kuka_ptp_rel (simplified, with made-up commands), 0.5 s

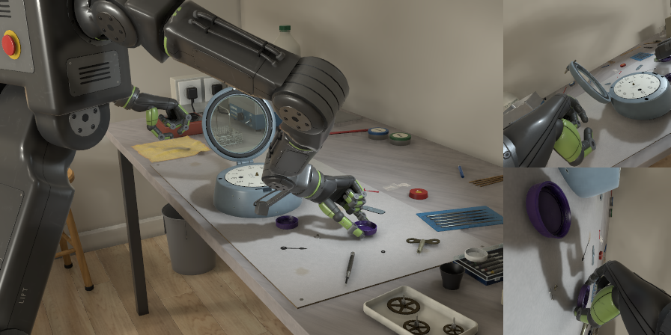R joints 29 67 -81 105 -20 -62 58, 402 -436 16, 21 -70 -68, 96 29 -1, 27, tips 16 17 125, 15 74 125, 6 45 63, -10 43 56, -22 42 51. L joints 61 54 -102 123 -1 -36 87, 405 73 125, 16 -33 -93, -83 46 -31, 3, tips 17 -34 107, 18 -60 107, 6 -43 74, -10 -40 66, -21 -39 59. Torso joints 470. Base. Camera -638 -989 554, 74 59 -33, 61 -79 -4

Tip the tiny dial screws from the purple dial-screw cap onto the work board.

R: PTP_REL {A1 -0.37, A2 -0.68, A3 -0.04, A4 -1.10, A5 -0.56, A6 0.31, A7 0.50}
R: GRIP(12.0)
L: GRIP(2.9)
